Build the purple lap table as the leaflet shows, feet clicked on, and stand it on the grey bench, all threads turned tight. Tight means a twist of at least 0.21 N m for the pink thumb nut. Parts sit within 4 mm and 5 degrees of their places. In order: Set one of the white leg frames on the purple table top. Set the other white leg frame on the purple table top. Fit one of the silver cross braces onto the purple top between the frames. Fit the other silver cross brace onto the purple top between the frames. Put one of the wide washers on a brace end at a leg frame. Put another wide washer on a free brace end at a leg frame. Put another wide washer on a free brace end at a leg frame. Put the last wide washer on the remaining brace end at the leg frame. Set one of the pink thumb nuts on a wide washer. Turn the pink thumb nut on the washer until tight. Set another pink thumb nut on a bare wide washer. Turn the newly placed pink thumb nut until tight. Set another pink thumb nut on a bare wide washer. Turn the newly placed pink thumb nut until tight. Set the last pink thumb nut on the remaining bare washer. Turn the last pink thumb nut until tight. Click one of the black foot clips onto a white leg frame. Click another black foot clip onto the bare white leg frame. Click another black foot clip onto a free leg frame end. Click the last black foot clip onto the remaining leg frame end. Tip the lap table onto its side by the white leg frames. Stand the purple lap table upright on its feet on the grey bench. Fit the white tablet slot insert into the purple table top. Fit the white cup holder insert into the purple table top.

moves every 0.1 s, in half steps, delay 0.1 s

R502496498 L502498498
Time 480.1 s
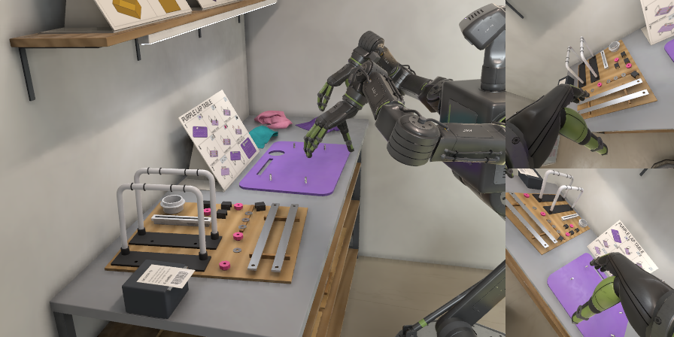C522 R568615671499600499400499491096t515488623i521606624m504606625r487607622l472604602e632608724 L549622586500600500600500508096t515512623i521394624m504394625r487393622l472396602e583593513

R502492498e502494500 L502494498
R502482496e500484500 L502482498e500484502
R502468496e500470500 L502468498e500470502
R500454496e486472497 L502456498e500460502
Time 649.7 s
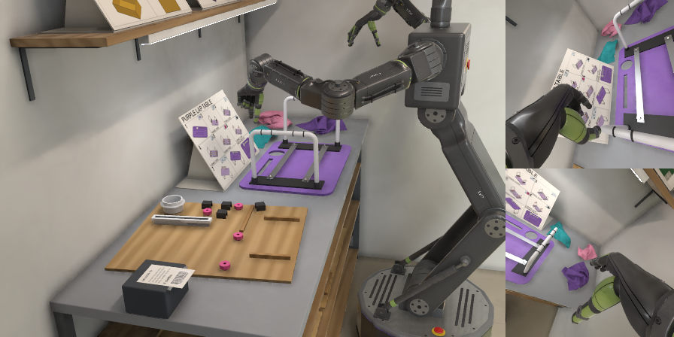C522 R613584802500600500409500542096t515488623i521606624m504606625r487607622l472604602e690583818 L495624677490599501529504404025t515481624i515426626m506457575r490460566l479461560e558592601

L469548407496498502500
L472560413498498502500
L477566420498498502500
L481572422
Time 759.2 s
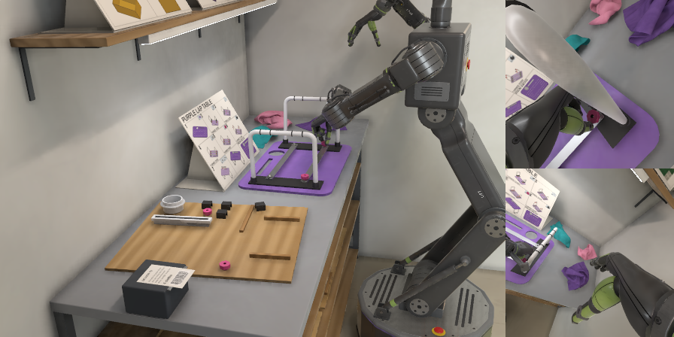C522 R613585802500600500409500542096t515488623i521606624m504606625r487607622l472604602e689583818 L569675762512599494582487444004t500466625i528438626m507456569r490458562l478459555e568621674

Lt496502499i504500499
Lt499504500i500497500
Lt506508500i494493500
Lt513509500i487492500
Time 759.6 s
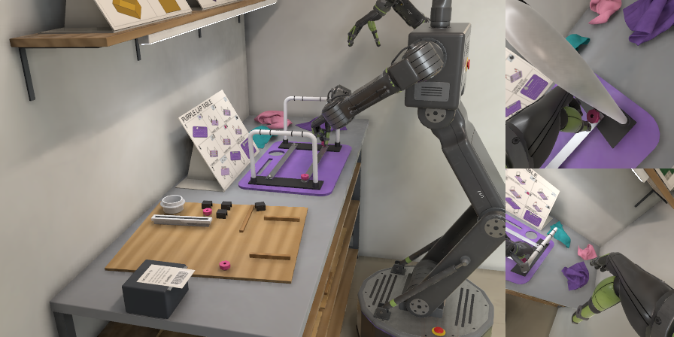C522 R613585802500600500409500542096t515488623i521606624m504606625r487607622l472604602e689583818 L569675762512599494582487444007t497468624i531436626m507456569r490458562l478459555e568622674

Lt515507500i485494500
Lt511502499i490500499
Lt506493499i496508499
Lt503486497i500514497
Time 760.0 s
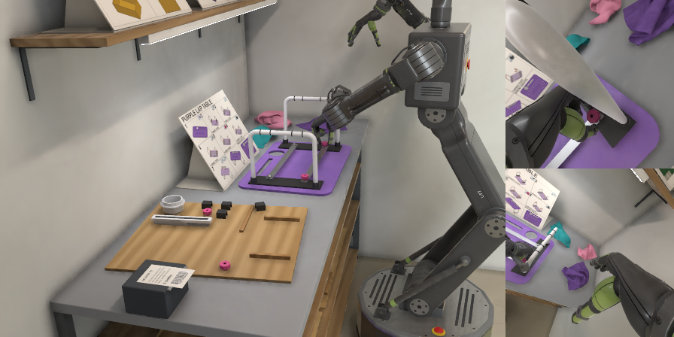C522 R613585802500600500409500542096t515488623i521606624m504606625r487607622l472604602e689583818 L569675762512599494582487444017t513475624i516430625m507456569r490458562l478459555e568622674

Lt502485497i501516497
Lt498486497i502515496
Li503515496
Lt497486497i504515496
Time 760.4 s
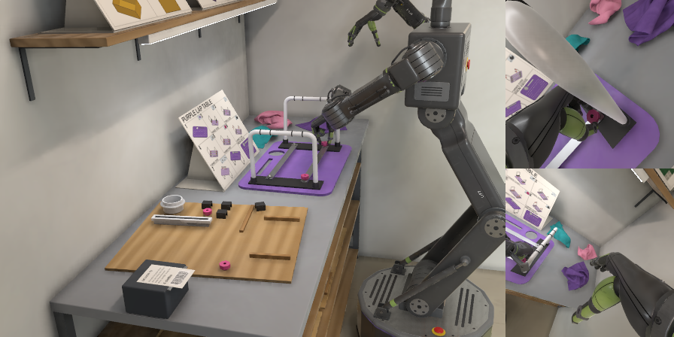C522 R613585802500600500409500542096t515488623i521606624m504606625r487607622l472604602e690583818 L569675762511599494582487444012t513472624i515433626m507456569r490458562l478459555e568622674

Lt497485497i505516496
Lt497484497i505516496
Lt498483497i504517495
Lt499482498i501518496
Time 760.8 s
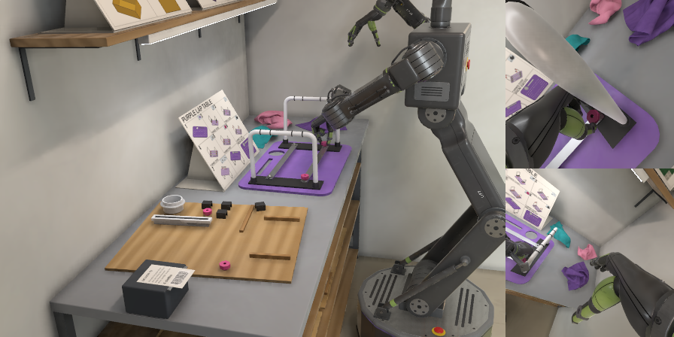C522 R613585802500600500409500542096t515488623i521606624m504606625r487607622l472604602e689583818 L569675762511599494582487444010t507470625i523434626m507456569r490458562l478459555e568622674

Li499518496
Lt503483498
Lt496499500i503503499
Lt495502500i504500499
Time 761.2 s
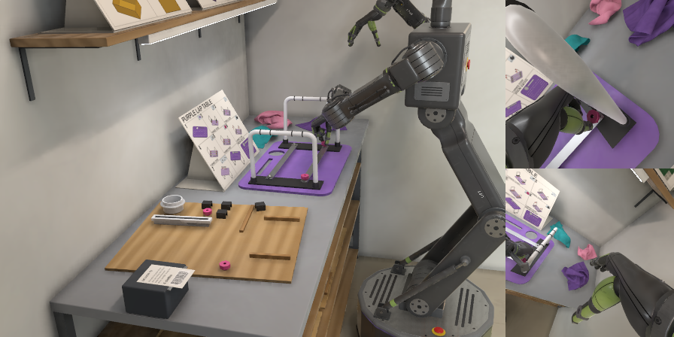C522 R613585802500600500409500542096t515488623i521606624m504606625r487607622l472604602e689583818 L569675762512599494582487444004t500466625i528438627m507456569r490458562l478459555e568621674

Lt498504500i503499499
Lt503507500i497495499
Lt511508500i490493500
Lt515508500i485493500
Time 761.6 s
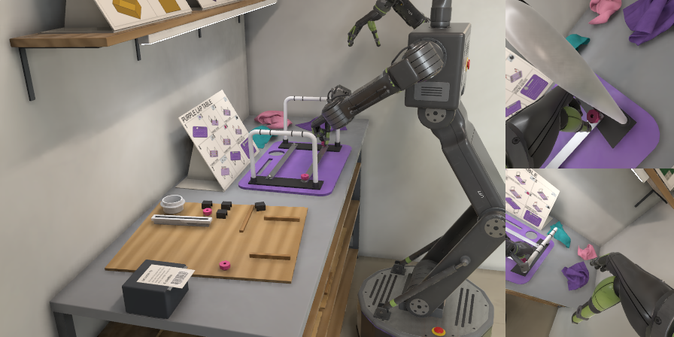C522 R613585802500600500409500542096t515488623i521606624m504606625r487607622l472604602e689583818 L569675762512599494582487444010t499470625i530435625m507456569r490458562l478459555e568622674

Lt513504500i488497500
Lt507497499i493504499
Lt504488498i499512498
Lt502484497i501516497
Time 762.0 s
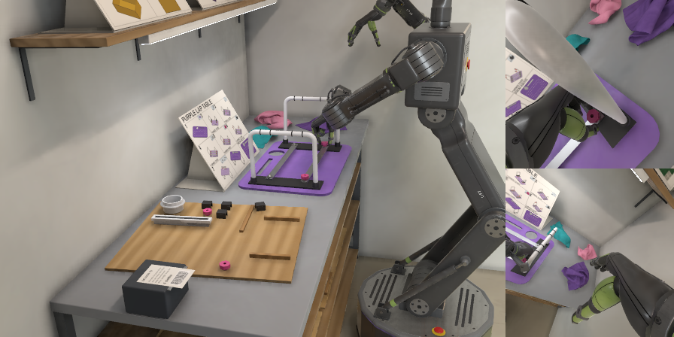C522 R613585802500600500409500542096t515488623i521606624m504606625r487607622l472604602e689583818 L569675762512599494582487444015t513474625i516431625m507456569r490458562l478459555e568622674

Lt499486497i502516497
Lt498486496i502515496
Li504516496
Lt497485496
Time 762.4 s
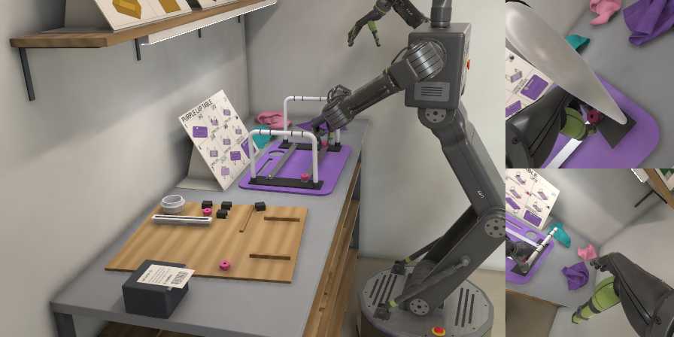C522 R613585802500600500409500542096t515488623i521606624m504606625r487607622l472604602e690583818 L569675762511599494582487444013t512472624i517433626m507456569r490458562l478459555e568622674

Lt497484497i505516495
Lt497483497i503517495
Lt499482497i503518495
Lt500482498
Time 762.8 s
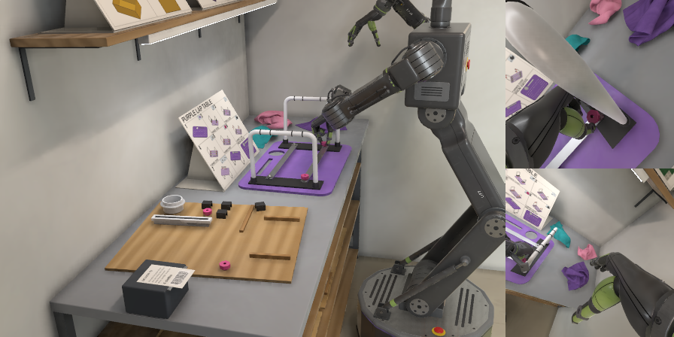C522 R613585802500600500409500542096t515488623i521606624m504606625r487607622l472604602e689583818 L569675762511599494582487444009t504469624i525435626m507456569r490458562l478459555e568622674

Lt502483498i499518495
Lt497498500i503504499
Lt496501500i504501500
Lt497503500i503499500
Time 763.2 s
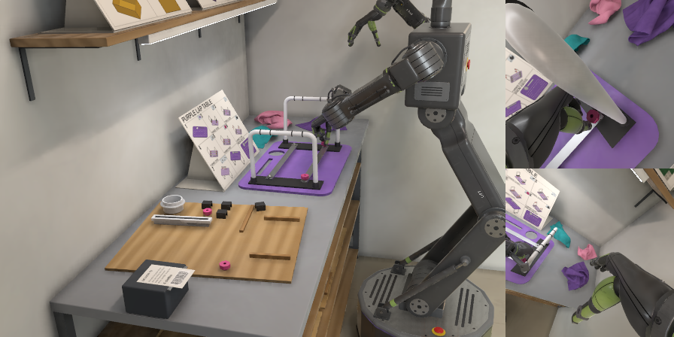C522 R613585802500600500409500542096t515488623i521606624m504606625r487607622l472604602e689583818 L569675762512599494582487444004t498466624i531438626m507456569r490458562l478459555e568622674

Lt501505500i499496500
Lt508508500i492493500
L502498498t514509500i486492500
Lt515507500i486494500
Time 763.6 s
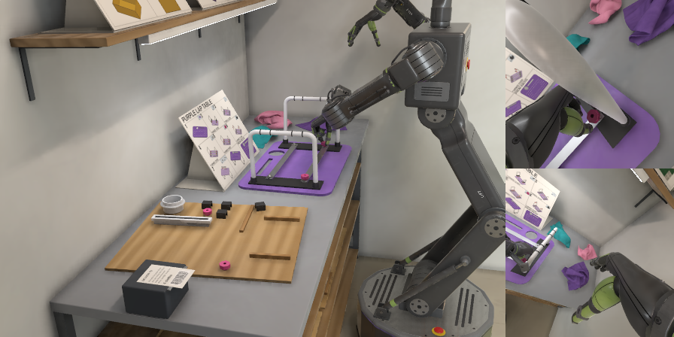C522 R613584802500600500409500542096t515488623i521606624m504606625r487607622l472604602e689583818 L569675762512599494582487444014t504473625i524432626m507456569r490458562l478459555e568622674

Lt510500499i491501499
Lt505491498i497509498
Lt502485497i500515497
Lt499485497i502516497
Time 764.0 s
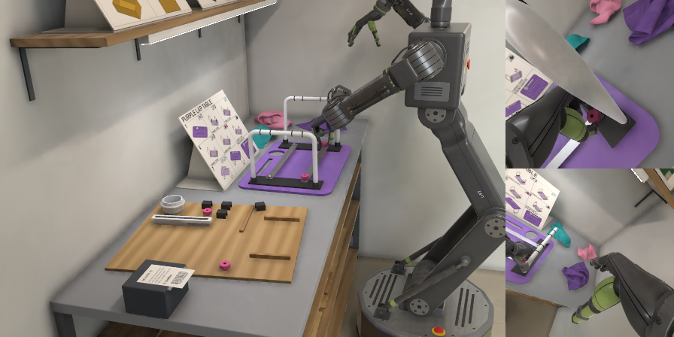C522 R613585802500600500409500542096t515488623i521606624m504606625r487607622l472604602e690583818 L569675762512599494582487444013t514473624i515433625m507456569r490458562l478459555e568622674

Lt498486497
Lt497486497i503515496
Lt497485497i504515496
Lt498484497i505516496
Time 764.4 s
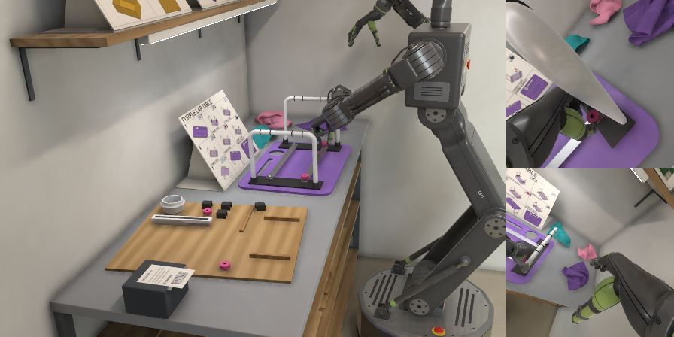C522 R613585802500600500409500542096t515488623i521606624m504606625r487607622l472604602e690583818 L569675762511599494582487444012t510472624i517434626m507456569r490458562l478459555e568622674

Lt498483497i505516495
Lt499483497i503517495
Lt501483498
Li499517495
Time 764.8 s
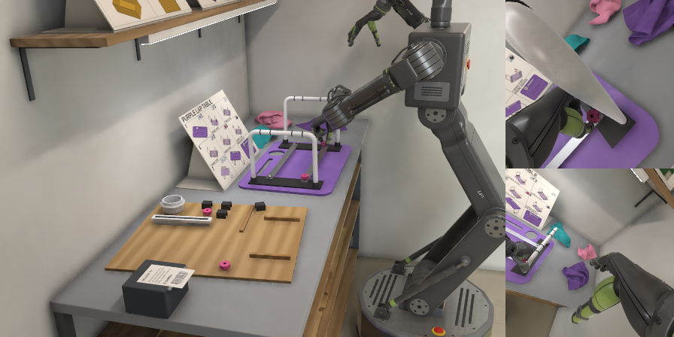C522 R613585802500600500409500542096t515488623i521606624m504606625r487607622l472604602e689583818 L569675762512599494582487444005t502467624i526437626m507456569r490458562l478459555e568622674

Lt497498500i503504500
Lt496501500i504501500
Lt495503500i504499500
Lt498504500i501497499
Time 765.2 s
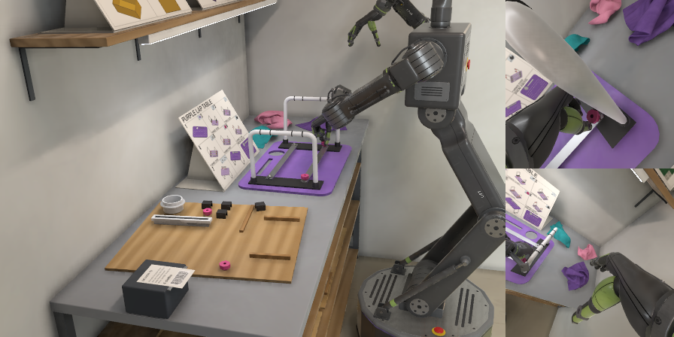C522 R613585802500600500409500542096t515488623i521606624m504606625r487607622l472604602e689583818 L569675762512599494582487444005t497467624i531438626m507456569r490458562l478459555e568622674

Lt505507500i495494500
Lt512508500i488492500
Lt515507500i485493500
Lt512503500i489498500
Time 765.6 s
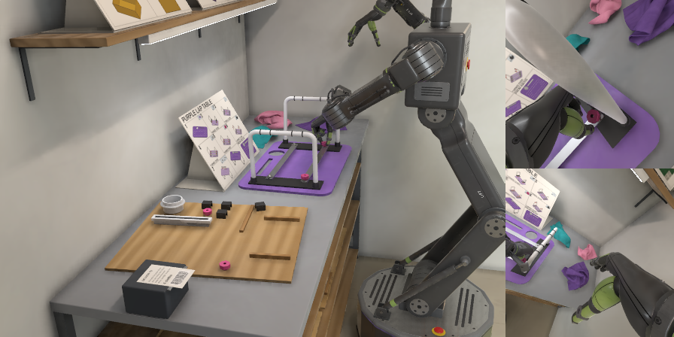C522 R613584802500600500409500542096t515488623i521606624m504606625r487607622l472604602e689583818 L569675762512599494582487444017t507474625i521430626m507456569r490458562l478459555e568622674

Lt507495499i495506499
Lt503487498i499513498
Lt502484497i501516497
Lt498486497i502515497
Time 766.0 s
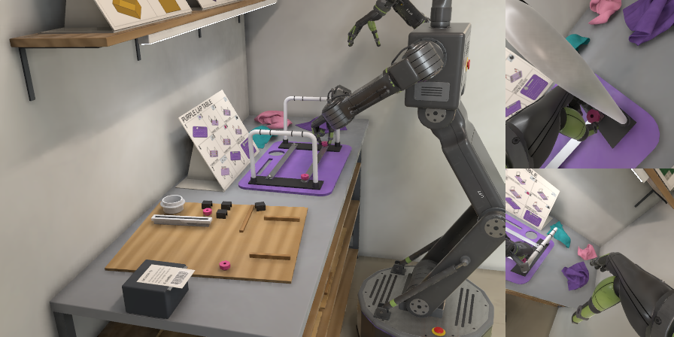C522 R613585802500600500409500542096t515488623i521606624m504606625r487607622l472604602e690583818 L569675762512599494582487444012t514472625i515433626m507456569r490458562l478459555e568622674

Li503515496
Lt497486497i504515496
Lt497485497i505515496
Lt497484497i505516496
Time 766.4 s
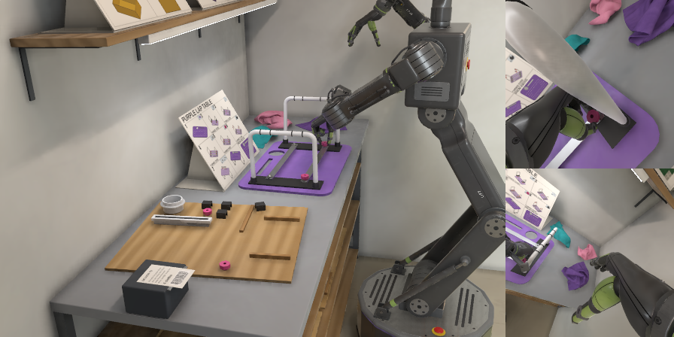C522 R613585802500600500409500542096t515488623i521606624m504606625r487607622l472604602e689583818 L569675762511599494582487444011t509471625i518434626m507456569r490458562l478459555e568622674

Lt498483497i504516495
Lt500483497i502517495
Lt501483498i500517495
hold
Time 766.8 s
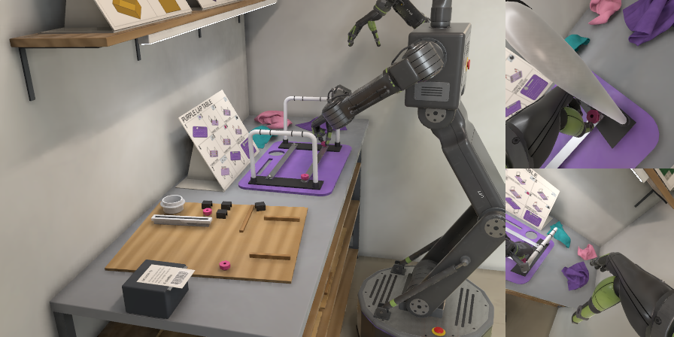C522 R613585802500600500409500542096t515488623i521606624m504606625r487607622l472604602e689583818 L569675762512599494582487444004t502466624i527438626m507456569r490458562l478459555e568622674

Lt497500500i503502500
Lt495503500i504499500
Lt496504500i503498500
Lt502506500i498495499
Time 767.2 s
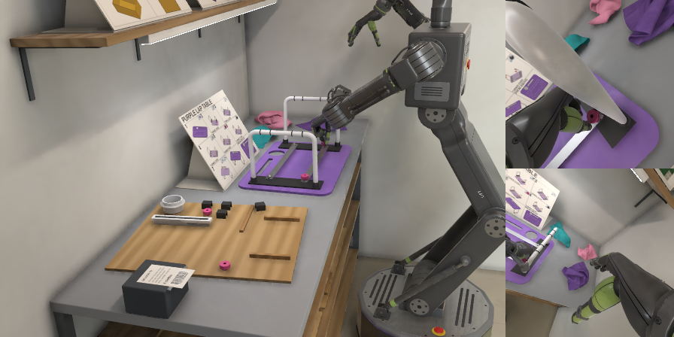C522 R613585802500600500409500542096t515488623i521606624m504606625r487607622l472604602e689583818 L569675762512599494582487444006t496467624i532438626m507456569r490458562l478459555e568622674

Lt510508500i491493500
Lt515508500i486492500
Lt514505500i487496500
Lt509499499i492503499
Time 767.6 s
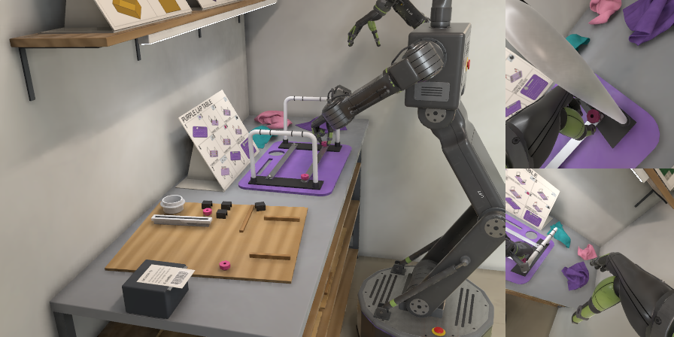C522 R613585802500600500409500542096t515488623i521606624m504606625r487607622l472604602e689583818 L569675762512599494582487444017t510475625i518430626m507456569r490458562l478459555e568622674

Lt504490498i497511498
Lt502485497i501515497
Lt498486497i502515497
Li503515497
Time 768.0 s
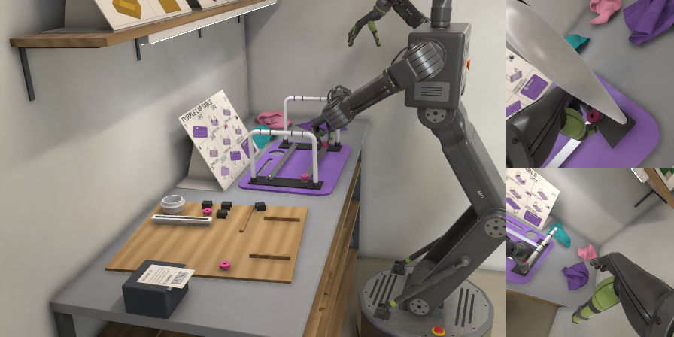C522 R613585802500600500409500542096t515488623i521606624m504606625r487607622l472604602e690583818 L569675762512599494582487444012t513472624i515433625m507456569r490458562l478459555e568622674

Lt498486497i504515496
Lt497486497i504515496
Lt497485497i504516495
Lt498484497i504516495
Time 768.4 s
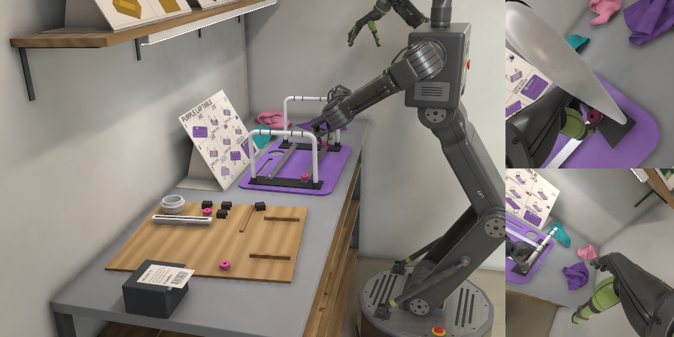C522 R613585802500600500409500542096t515488623i521606624m504606625r487607622l472604602e689583818 L569675762511599494582487444011t509471624i520434626m507456569r490458562l478459555e568622674

L500500496t498483497i503517495
Lt500483498i501517496
Lt502483498i499517496
Lt497498500i503504500
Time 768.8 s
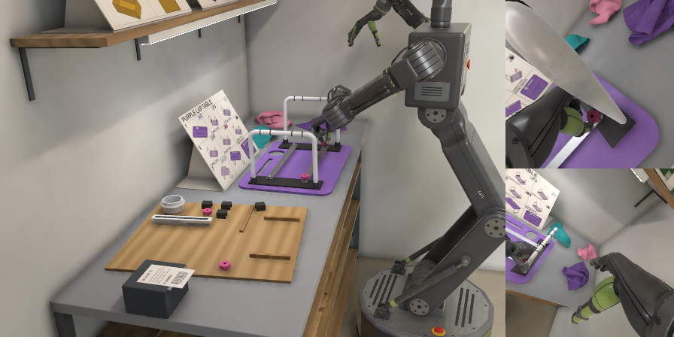C522 R613584802500600500409500542096t515488623i521606624m504606625r487607622l472604602e689583818 L569675762512599494582487444004t501466625i528438626m507456569r490458562l478459555e568622674

L500500496t495501500i504501499
Lt496502500i504499499
Lt499504500i500497499
Lt506507500i493493500
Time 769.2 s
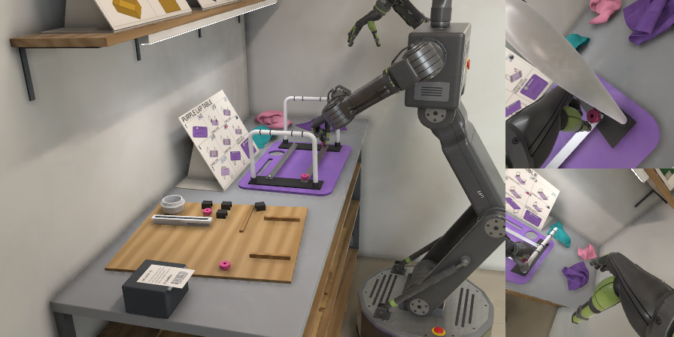C522 R613585802500600500409500542096t515488623i521606624m504606625r487607622l472604602e689583818 L569675762512599494582487444006t497468624i532438625m507456569r490458562l478459555e568622674

Lt513509500i487492500
Lt515508500i485494500
Lt511502499i490500499
Lt506493499i496508499
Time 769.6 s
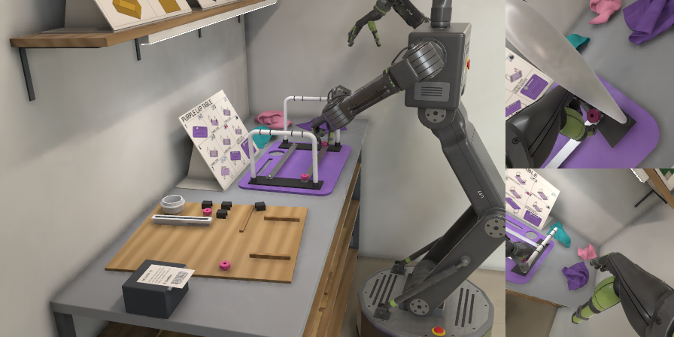C522 R613584802500600500409500542096t515488623i521606624m504606625r487607622l472604602e690583818 L569675762512599494582487444018t512476625i516430625m507456569r490458562l478459555e568622674

Lt503486498i500514498
Lt502485497i501516497
Lt498486497i502515497
Li503515496
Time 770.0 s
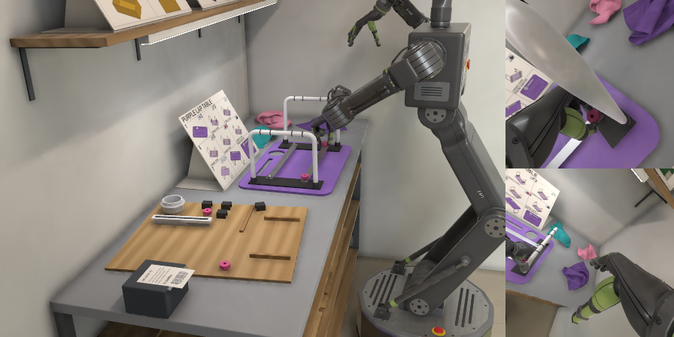C522 R613585802500600500409500542096t515488623i521606624m504606625r487607622l472604602e690583818 L569675762511599494582487444012t513472625i515433626m507456569r490458562l478459555e568622674

Lt497486497i504515496
Lt497485497i505516496
Lt497484497i505517496
Lt498483497i504517495
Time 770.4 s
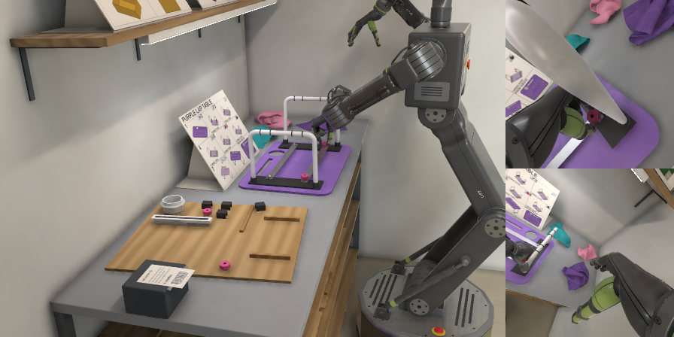C522 R613585802500600500409500542096t515488623i521606624m504606625r487607622l472604602e689583818 L569675762511599494582487444010t508470625i522434626m507456569r490458562l478459555e568622674

Lt499483497i502518495
Lt501483498
Lt503484498i497517495
Lt496500500i502503499
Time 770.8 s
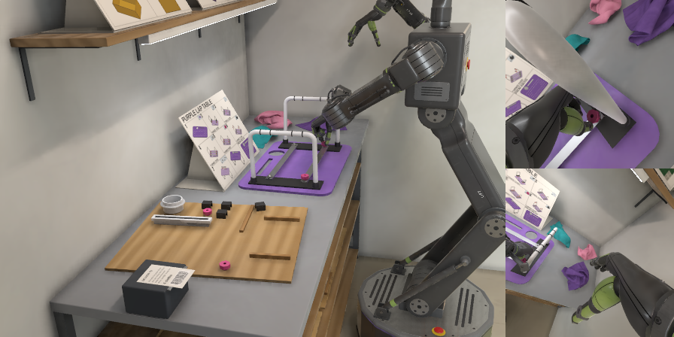C522 R613585802500600500409500542096t515488623i521606624m504606625r487607622l472604602e689583818 L569675762512599494582487444004t500465625i529438626m507456569r490458562l478459555e568622674

Lt495502500i504500500
Lt497504500i502499500
Lt503507500i497495500
Lt511508500i490492500
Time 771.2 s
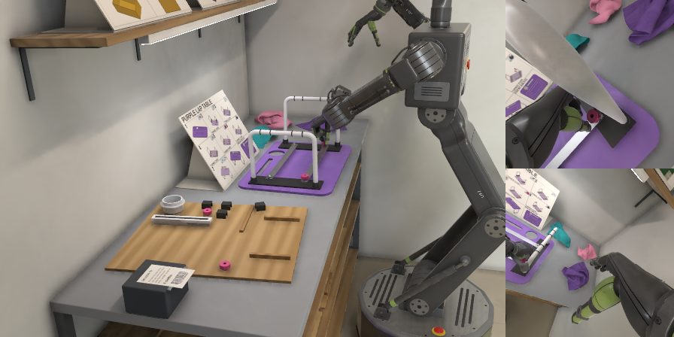C522 R613585802500600500409500542096t515488623i521606624m504606625r487607622l472604602e689583818 L569675762512599494582487444008t497468625i531436626m507456569r490458562l478459555e568622674

Lt515508500i485493500
Lt513504499i488497499
Lt508497499i493505499
Lt504489498i499512498
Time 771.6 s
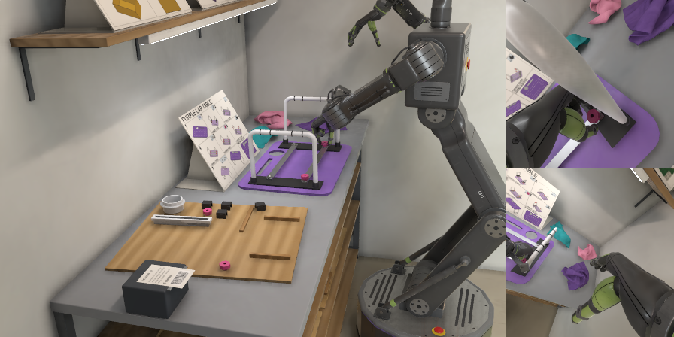C522 R613585802500600500409500542096t515488623i521606624m504606625r487607622l472604602e689583818 L569675762512599494582487444016t513474624i516430625m507456569r490458562l478459555e568622674

Lt502485497i501516497
Lt499486497i502516496
Lt498486497
Lt497486497i503516496
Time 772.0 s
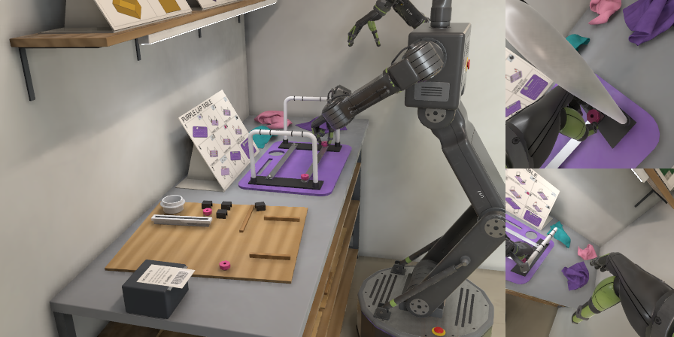C522 R613585802500600500409500542096t515488623i521606624m504606625r487607622l472604602e690583818 L569675762512599494582487444012t513472624i516433626m507456569r490458562l478459555e568622674

Lt497485497i504516496
Lt496484497i505517496
Lt497483497i505517495
Lt498483497i503518495
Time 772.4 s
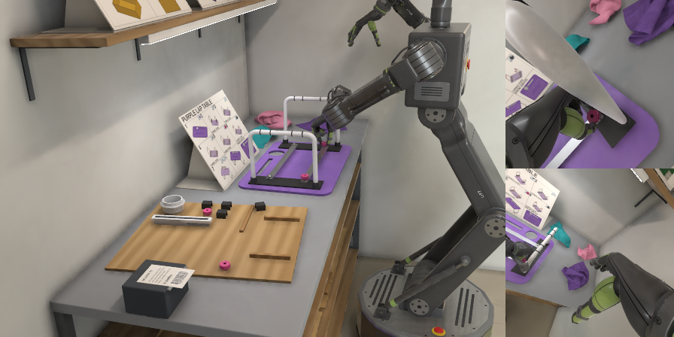C522 R613585802500600500409500542096t515488623i521606624m504606625r487607622l472604602e689583818 L569675762512599494582487444010t506470625i523434626m507456569r490458562l478459555e568622674

Lt500483497i501518495
Lt502483498i498518495
Lt496498500i502505499
Lt496502500i504501499
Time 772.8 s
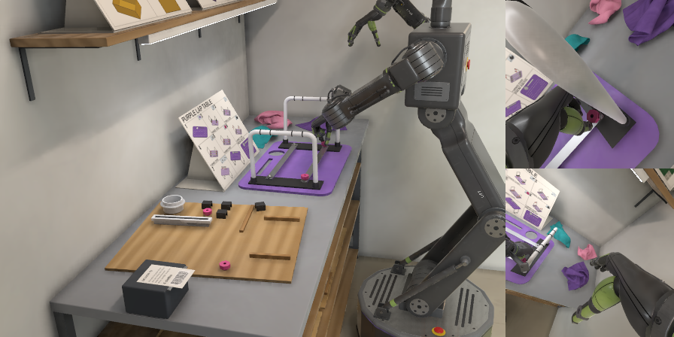C522 R613585802500600500409500542096t515488623i521606624m504606625r487607622l472604602e689583818 L569675762512599494582487444003t499465624i529438626m507456569r490458562l478459555e568622674

Li503500499
Lt501506500i499497499
Lt508508500i492493500
Lt514509500i486492500
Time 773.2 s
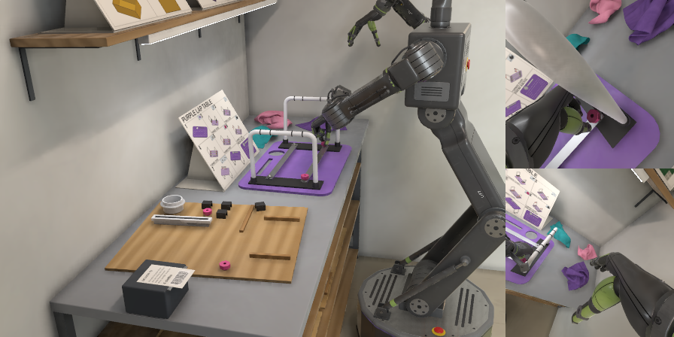C522 R613585802500600500409500542096t515488623i521606624m504606625r487607622l472604602e689583818 L569675762512599494582487444010t499470624i529435625m507456569r490458562l478459555e568622674

Lt515507500i486494500
Lt510500500i491501500
Lt505491499i497509499
Lt502485497i500515497
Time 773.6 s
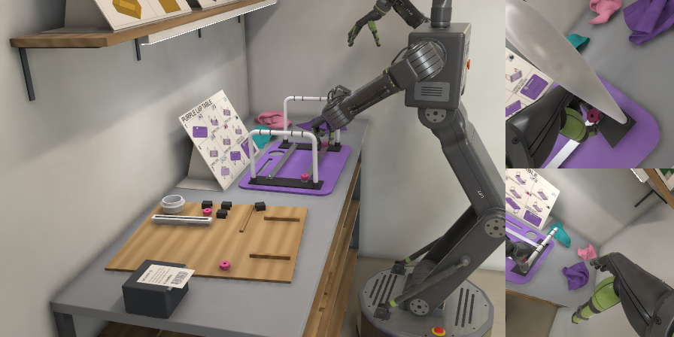C522 R613585802500600500409500542096t515488623i521606624m504606625r487607622l472604602e689583818 L569675762512599494582487444015t514474624i516431625m507456569r490458562l478459555e568622674

Lt499485497i502516497
Lt498486497
Lt497486497i503515497
Lt498485497i504515496
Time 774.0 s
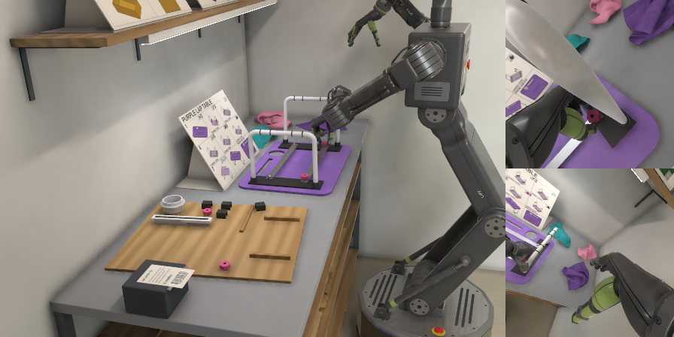C522 R613585802500600500409500542096t515488623i521606624m504606625r487607622l472604602e690583818 L569675762511599494582487444013t511472625i516433626m507456569r490458562l478459555e568622674

Lt498484497i505516496
Lt498483497i504517495
Lt499483497i503517495
Lt501483497i501517495
